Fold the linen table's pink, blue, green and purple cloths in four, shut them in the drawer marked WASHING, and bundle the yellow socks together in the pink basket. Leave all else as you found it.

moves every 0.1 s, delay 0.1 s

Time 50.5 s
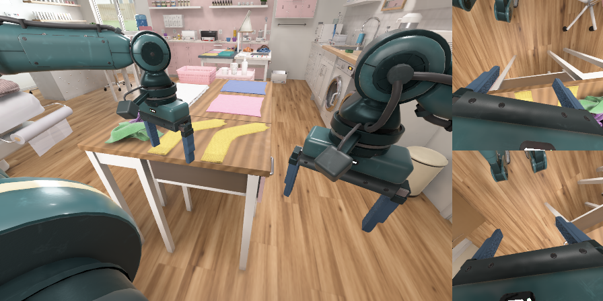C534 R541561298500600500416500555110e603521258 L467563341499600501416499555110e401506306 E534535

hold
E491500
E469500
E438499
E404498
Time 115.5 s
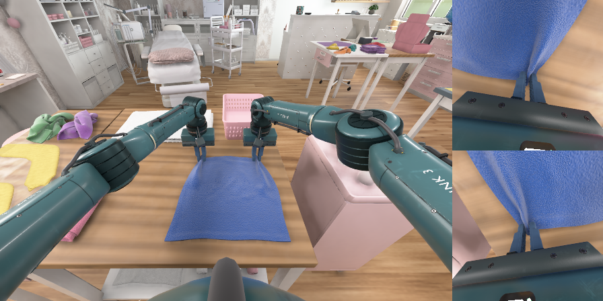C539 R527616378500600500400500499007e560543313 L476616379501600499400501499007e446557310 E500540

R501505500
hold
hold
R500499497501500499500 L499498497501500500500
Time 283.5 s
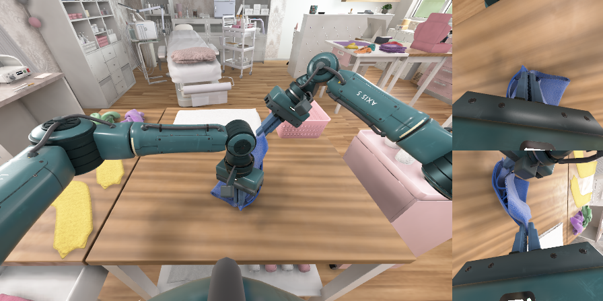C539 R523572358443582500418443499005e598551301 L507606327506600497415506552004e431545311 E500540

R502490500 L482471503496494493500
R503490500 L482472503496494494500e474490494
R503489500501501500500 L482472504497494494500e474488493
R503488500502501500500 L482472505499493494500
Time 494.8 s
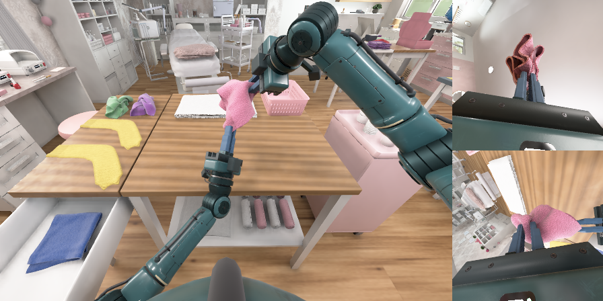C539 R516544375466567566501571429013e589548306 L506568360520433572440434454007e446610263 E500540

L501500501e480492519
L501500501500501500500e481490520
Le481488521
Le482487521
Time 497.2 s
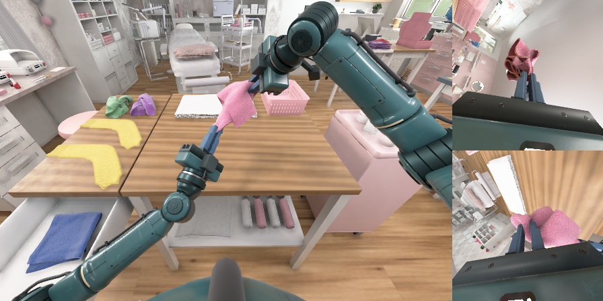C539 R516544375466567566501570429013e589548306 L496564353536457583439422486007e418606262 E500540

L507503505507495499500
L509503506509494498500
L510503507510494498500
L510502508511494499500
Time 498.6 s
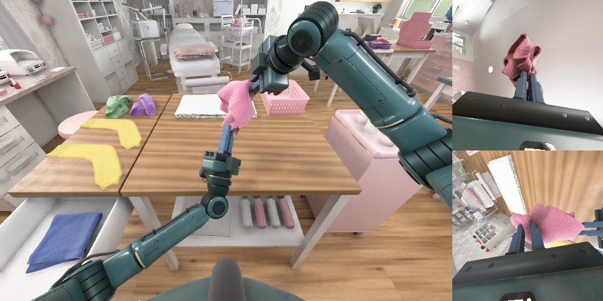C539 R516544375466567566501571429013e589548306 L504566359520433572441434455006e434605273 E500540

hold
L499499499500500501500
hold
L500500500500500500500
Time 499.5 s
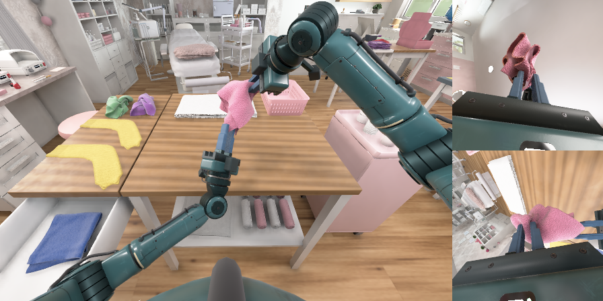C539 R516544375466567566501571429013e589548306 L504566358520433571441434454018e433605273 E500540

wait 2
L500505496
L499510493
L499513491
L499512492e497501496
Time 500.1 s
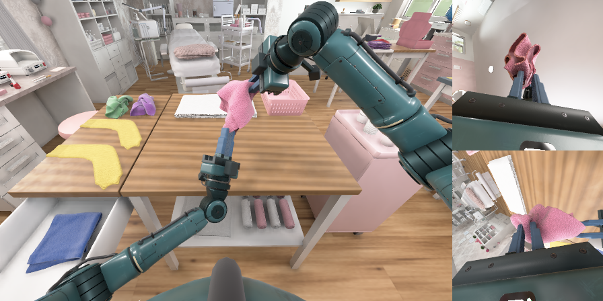C539 R516544375466567566501571429013e589548306 L504569356520433571441434454018e433606271 E500540

L499507495e498500499
Le499500500
hold
L500500500
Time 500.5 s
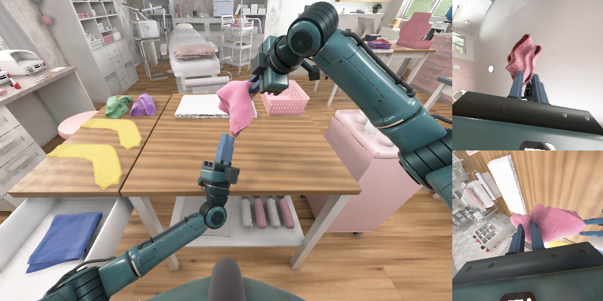C539 R516544375466567566501571429013e589548306 L503571355520433571441434454018e432606270 E500540

hold
hold
hold
hold
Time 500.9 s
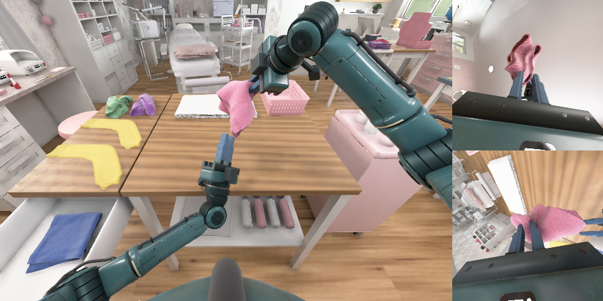C539 R516544375466567566501571429013e589548306 L503571355520433571441434454018e432606270 E500540

hold
hold
hold
hold
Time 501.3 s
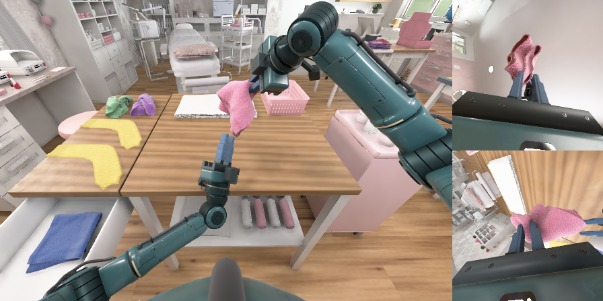C539 R516544375466567566501571429013e589548306 L503571355520433571441434454018e432606270 E500540

hold
hold
hold
hold
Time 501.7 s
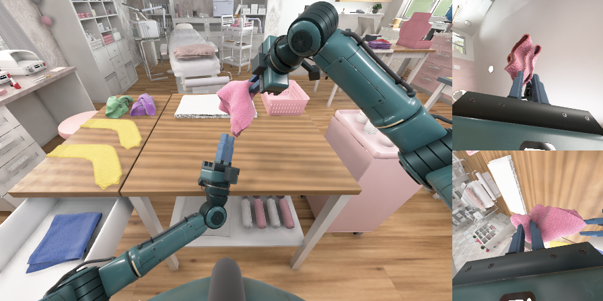C539 R516544375466567566501571429013e589548306 L503571355520433571441434454018e432606270 E500540

hold
hold
hold
hold
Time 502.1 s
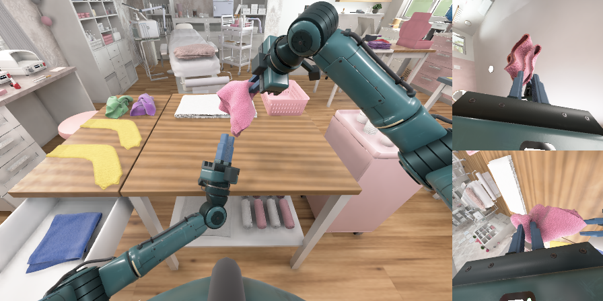C539 R516544375466567566501571429013e589548306 L503571355520433571441434454018e432606270 E500540

hold
hold
hold
hold
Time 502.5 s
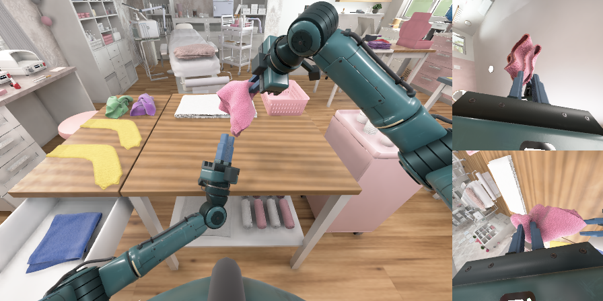C539 R516544375466567566501571429013e589548306 L503571355520433571441434454018e432606270 E500540

hold
hold
L501501501501499498500
L503503501504498497500
L504504500507496495500
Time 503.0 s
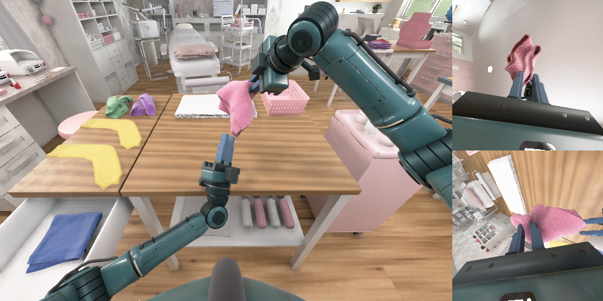C539 R516544375466567566501571429013e589548306 L504572355518430570440436452018e434606271 E500540

L504504500509495494500
L504504501510495493500
L504503501511495492500
L503502501511495492500
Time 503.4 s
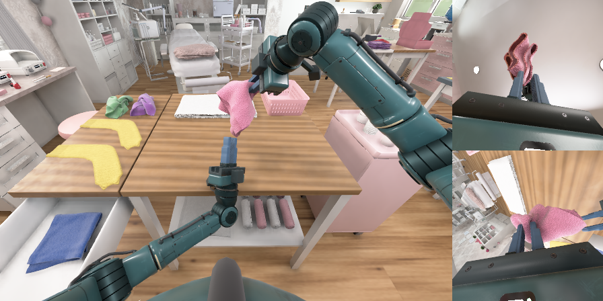C539 R516544375466567566501571429013e589548306 L506573355506420559438451439018e445604275 E500540

L502501501510496493500
L500498503508497495500
L500495504505497496500
L499493504
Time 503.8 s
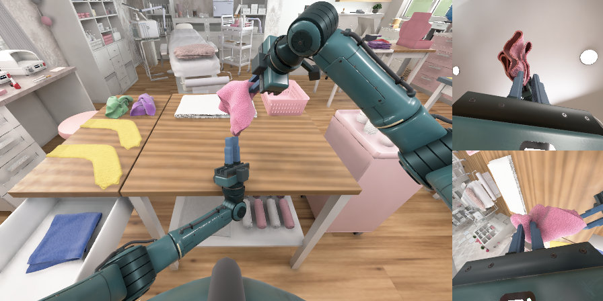C539 R516544375466567566501571429013e589548306 L506573356496413549438464431018e455601280 E500540

L499491504
L499491505
L500491505
L500493504
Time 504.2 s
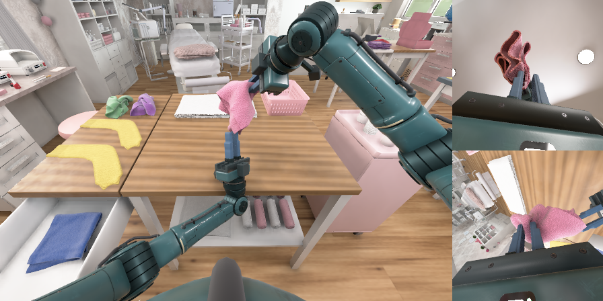C539 R516544375466567566501571429013e589548306 L506569358496413549438464430018e455600281 E500540

L499495502
L499498501
hold
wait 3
L501502500501501500500
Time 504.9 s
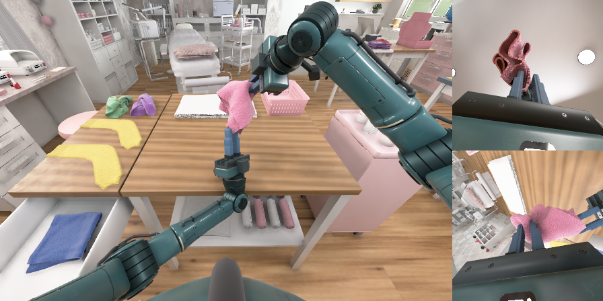C539 R516544375466567566501571429013e589548306 L506568359495413549438464430018e454600281 E500540

L502505499
L503505499
L502504499
L501502500500500501500
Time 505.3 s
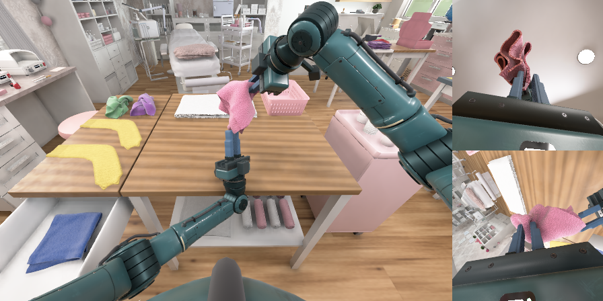C539 R516544375466567566501571429013e589548306 L506569359496412548437465431018e456599281 E500540

hold
hold
hold
L501501501500500499482
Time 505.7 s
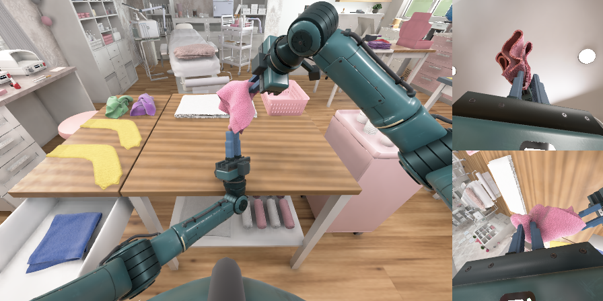C539 R516544375466567566501571429013e589548306 L506570359497412548438464431018e456599281 E500540

L501501502
L502501502
hold
L501501501
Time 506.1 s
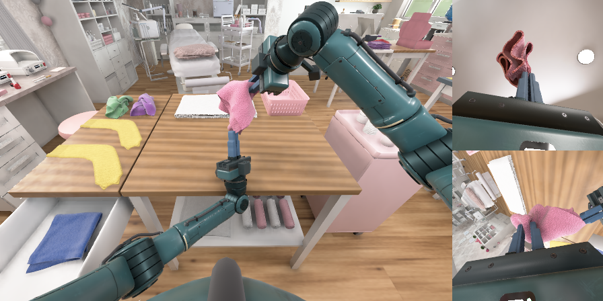C539 R516544375466567566501571429013e589548306 L507570359496412548437465430003e457599282 E500540

hold
hold
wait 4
Le497496506
Le494492512
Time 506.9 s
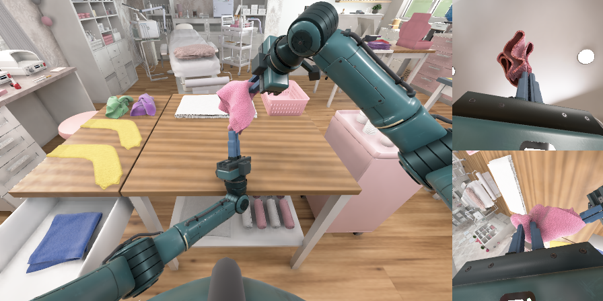C539 R516544375466567566501571429013e589549306 L507570359496412548437465431003e457598283 E500540

Le492489515
L501500502e493488515
Le495487515
Le496486515
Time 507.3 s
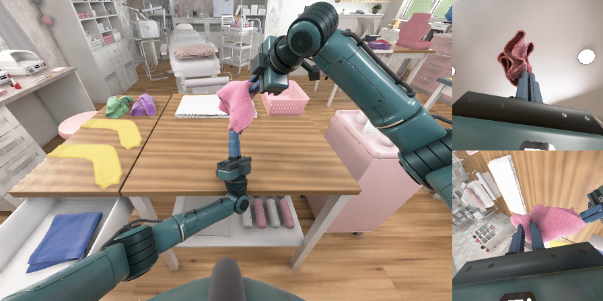C539 R516544375466567566501571429013e589549307 L507570359496412548437465431003e454593289 E500540

L501501501e497485515
Le498484514
Le500484514
Le501483513
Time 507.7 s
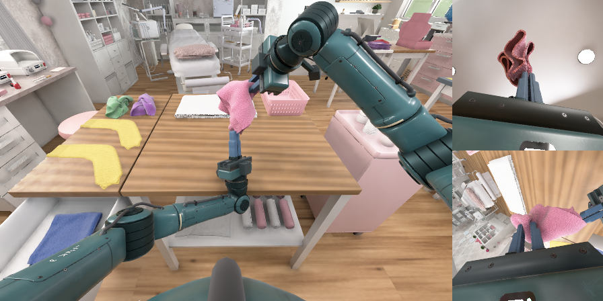C539 R516544375466567566501571429013e589548307 L507570359496412548437465431003e453587295 E500540

R500498501 L499496501499499500500
R500495501 L498490501
R500493500 L497484501497500501500e482490508
R500494500 L495481501494501504500
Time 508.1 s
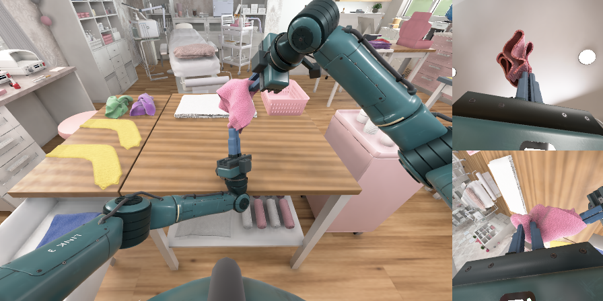C539 R516542375466567566501571429013e589547307 L506566360496413550438463431003e449582298 E500540

R501497502 L495482502492502506500
R501500503 L495485503490503507500
R502501503 L495487504489503507500
R502502504 L496489505489503507500
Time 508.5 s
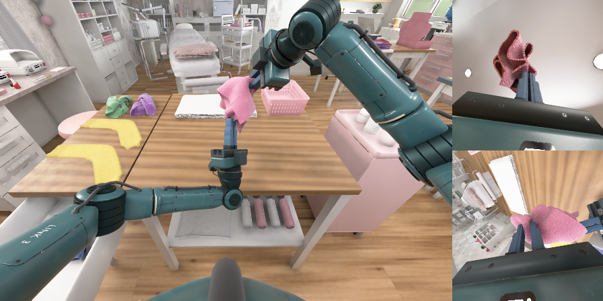C539 R517541376466567566501571429013e589547307 L504560361506422562440447439003e435577301 E500540

R502502505 L497491506489503507500e474486503
R502502506 L496492507489504508500
R502502505 L496493508489503508500
R502502505 L496493508489503507500
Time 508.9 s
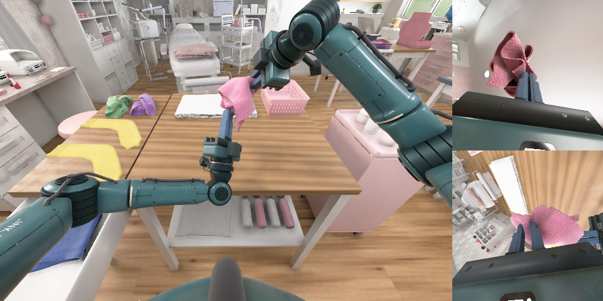C539 R517542378466567566501571429013e589547307 L502556364517435574445432452003e424572302 E500540

R502502505 L497492507488503507500
R502502505 L496491507488503508500
R501502504 L496491506490503509500
R501502504 L496491506492503510500
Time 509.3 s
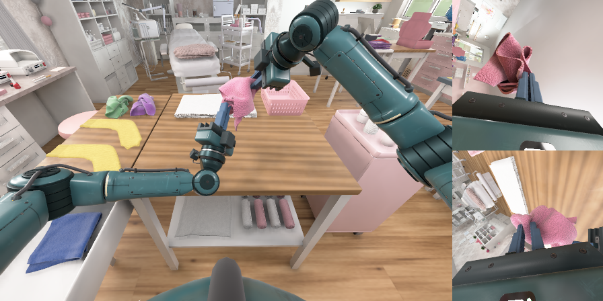C539 R518543380466567566501571429013e588547307 L500553367526450583452419466002e415565301 E500540

R501502504 L496490506492503511500
R501502504 L496490506492503512500e482475499
R501502504 L496489506492503512500e483468500
R501502504 L496490506492503512500e486466500
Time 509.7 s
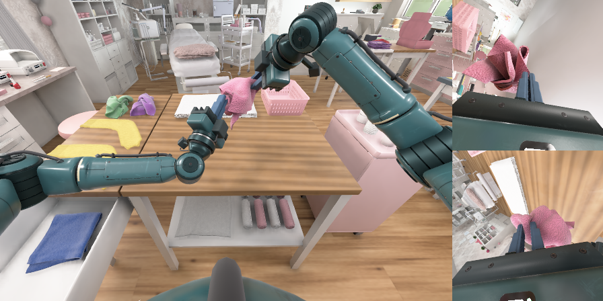C539 R519544382466567566501571429013e588548307 L499549369537466586466409478002e407555301 E500540

R501503503 L496491506492503511500e486469498
R501503503 L496490506492503511500
R501503504 L496490506492503512500
R501503504e500500500 L498490505493503512500e492465496
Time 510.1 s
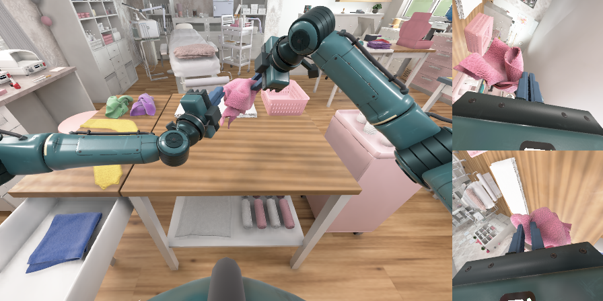C539 R519545384466567566501571429013e588548307 L497544372544483588481402490002e402542300 E500540

Re500501500 L504493502493504509500e502448499
R501502502 L504496502495503507500e514426498
L502498502496502505500e529414494
R501501502 L500498502496501505500e545411487
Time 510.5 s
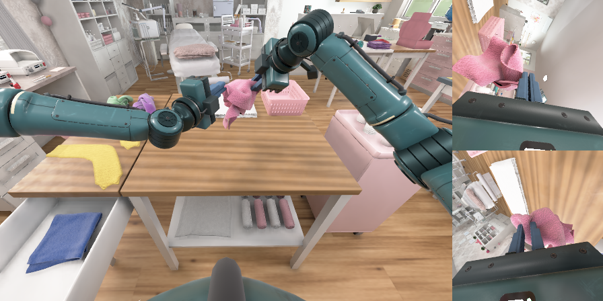C539 R519546385466567566501571429013e588549307 L497542373550494587491400498002e408514298 E500540

R500501501 L493494505496499506500e551419480
R501501501 L490492506497499506500e537445480
R500501501 L493494505497500505500e520471486
L498499502e508489494
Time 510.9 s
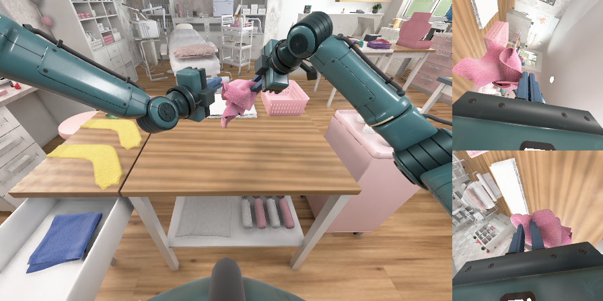C539 R519547385466567566501571429013e588549307 L494540375550502587499400503002e423490291 E500540

Le503497498
hold
hold
hold
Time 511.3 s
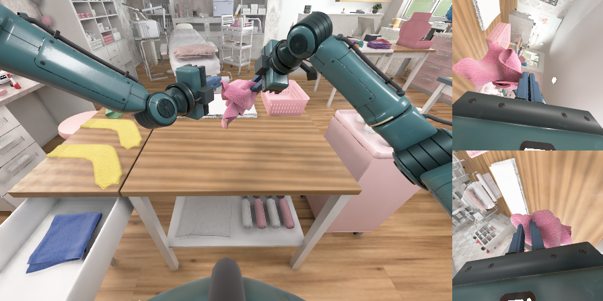C539 R519547385466567566501571429013e588549307 L494540375550503587500400504002e424489291 E500540

hold
hold
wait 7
R498502501 L500495502
R495504501 L500490504
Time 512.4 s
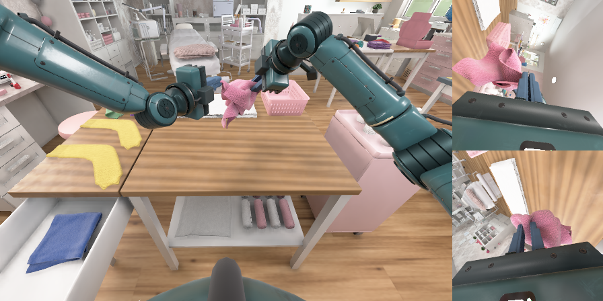C539 R519547385466567566501571429013e587549307 L494539375550503587500400504002e423489291 E500540

R492506501 L500485506
R491506501 L499482507
R490507501 L499480507
R490507501 L500480507500501500500
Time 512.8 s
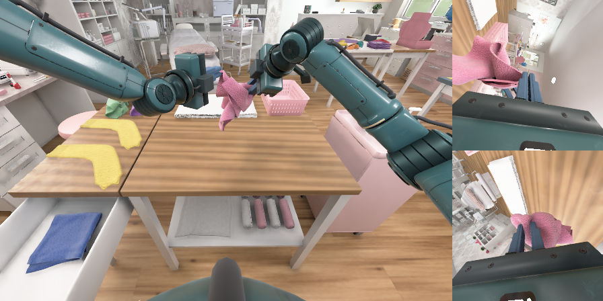C539 R515550386466567566501570429013e585550308 L494532378550503587500400504002e424486288 E500540

R492505501 L501485505
R495504502 L500489504
hold
R499501500 L500498500
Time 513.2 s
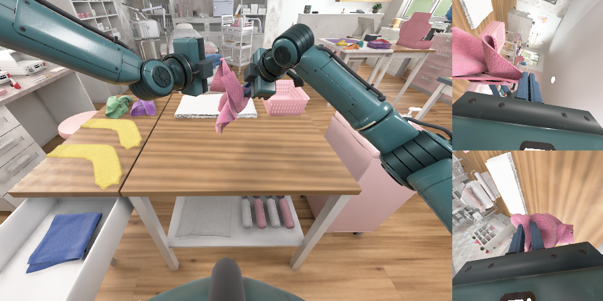C539 R513552386466567566501571429013e583551308 L494527380550503586500400504002e424485286 E500540

hold
hold
hold
hold
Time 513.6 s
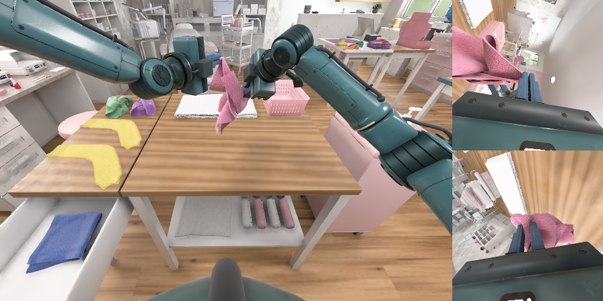C539 R513552386466567566501571429013e583551308 L494527380550503586500400504002e424484286 E500540

hold
hold
hold
R500500500500500500527
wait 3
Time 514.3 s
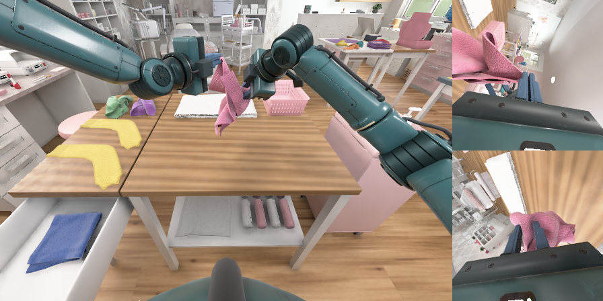C539 R513552386466567566501570429033e583551308 L494527380550503586500400504002e424484286 E500540

hold
hold
hold
hold
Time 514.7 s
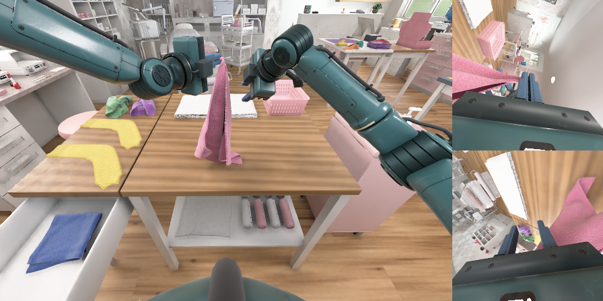C539 R513552386466567566501571429040e583551308 L494527380550503586500400504002e424484286 E500540

hold
hold
hold
hold
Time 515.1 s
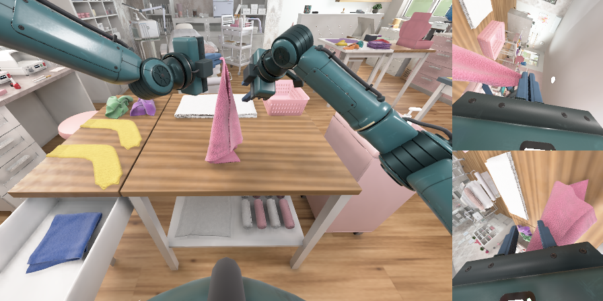C539 R513552386466567566501571429040e583551308 L494527380550503586500400504002e424484286 E500540

R503497496
R507494491
R512492487 L500500500
R514491484
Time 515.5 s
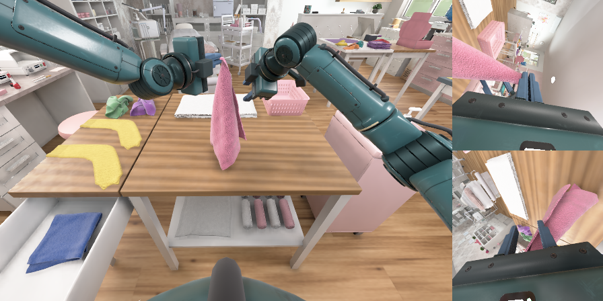C539 R515550384466567566501571429040e587551307 L494527380550503586500400504002e424484286 E500540

R516494483502499500500
R517497483503498501500
R518500484505497502500
R518500485506497503500
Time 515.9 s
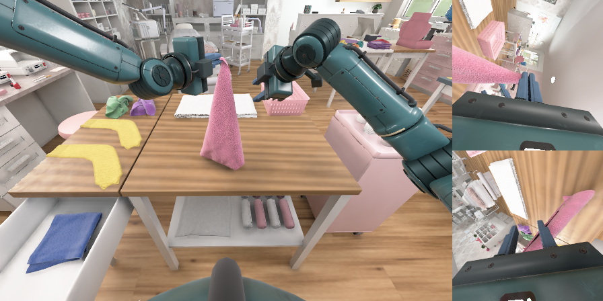C539 R522548376464564568501573432040e596553302 L494527380550503586500400504002e424485286 E500540

R519502485506497503500
R519503486506496502500
R519505487506496502500
R520505487505497503500
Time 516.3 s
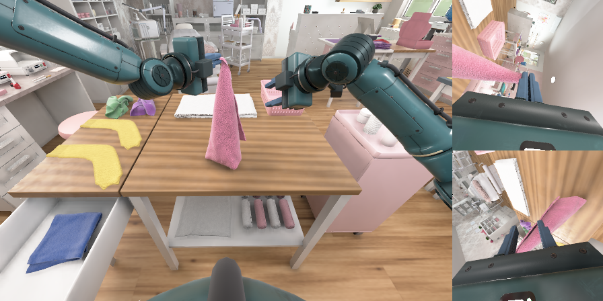C539 R530549370458556572502579439040e607558293 L494527380550503586500400504002e424485286 E500540

R520506488505497503500
R520508489506497502500
R519510490506497502500
R519511490505497502500
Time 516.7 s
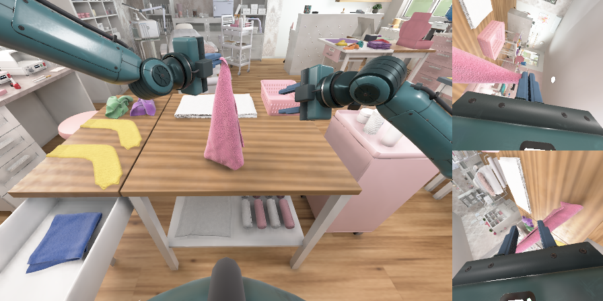C539 R539552365453548574501584446040e617562281 L494527380550503586500400504002e424485286 E500540

R515509493503497501500
R510506495502498501500
R504503498
hold
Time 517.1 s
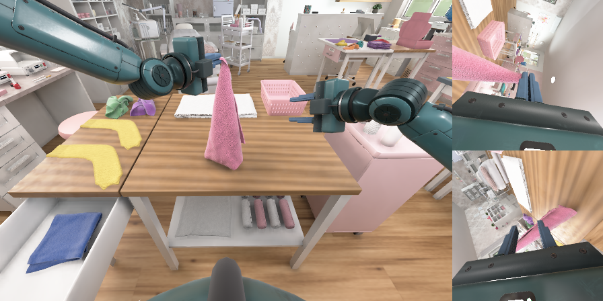C539 R544555363450544575501586450040e622562274 L494527380550503586500400504002e424485286 E500540

R500500500
hold
hold
hold
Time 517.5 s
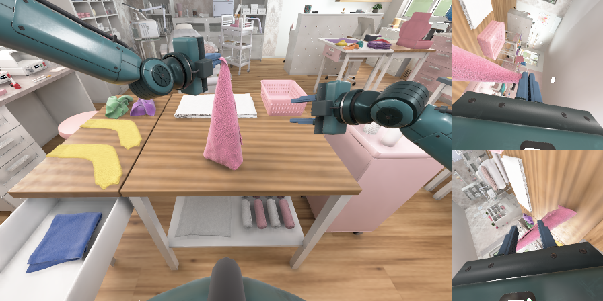C539 R544555362450544574501586450040e622562274 L494527380550503586500400504002e424485286 E500540

hold
hold
hold
hold
